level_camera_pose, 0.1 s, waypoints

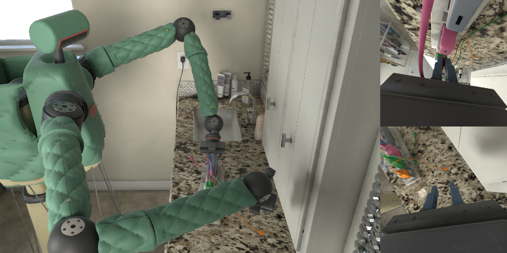R 212 824 869, 18 85 49, 92 3 -39, 30. L 73 930 1225, -9 70 -71, 99 1 -11, 8. Base. Camera 1074, -1 50 87, 100 2 0
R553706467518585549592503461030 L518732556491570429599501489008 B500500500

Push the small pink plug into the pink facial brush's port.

L518732556491570429599500488000
